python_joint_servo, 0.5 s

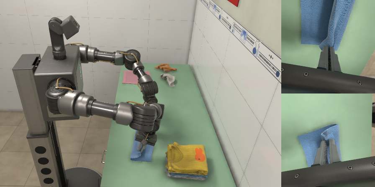R joints 91 27 -117 98 -66 14 82, 448 -211 847, -29 7 -95, -93 20 30, 8. L joints 89 -8 -115 70 -70 16 -112, 492 -12 849, -16 3 -99, -97 20 17, 3. Torso joints 753. Base. Camera 283 -1192 1838, 13 84 -53, 99 -14 3
right.servo_j([1.584, 0.479, -2.043, 1.717, -1.145, 0.250, 1.431])
right.gripper.move(0.008)
left.servo_j([1.559, -0.147, -2.008, 1.229, -1.215, 0.287, -1.954])
left.gripper.move(0.003)
torso.move(0.753)
base.move(0.000, 0.000, 0.000)

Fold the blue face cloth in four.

right.servo_j([1.516, 0.406, -2.091, 1.455, -1.139, 0.376, 1.253])
right.gripper.move(0.005)
left.servo_j([1.483, -0.275, -2.147, 0.886, -1.193, 0.446, -2.133])
left.gripper.move(0.000)
